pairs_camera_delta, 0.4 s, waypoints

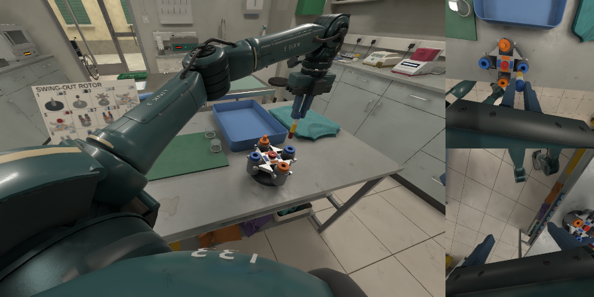R 351 61 167, 0 76 65, -82 -37 43, 110. L 244 -111 478, 0 76 64, 99 -9 11, 17. Base. Head 35 41. Camera 487, 0 -76 -66

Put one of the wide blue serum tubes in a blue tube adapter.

R: position x=+0 y=+0 z=+0 | L: position x=+14 y=+20 z=+13 rotation rx=+0.3 ry=+0.2 rz=-0.2 grip=-17 | base forward=+0 left=+0 turn_left=+0.0 | head pan=-0.1 tilt=+0.0
